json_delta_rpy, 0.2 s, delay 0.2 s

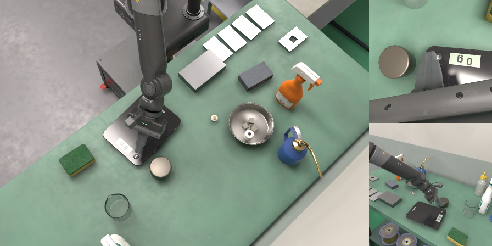R 486 506 978, 58 29 -76, 44 -90 0, 0. Camera 645 822 2096, -27 -24 -93, -75 66 4

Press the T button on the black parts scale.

{"arm": {"position": {"x": 0.1, "y": -0.3, "z": -1.1}}}
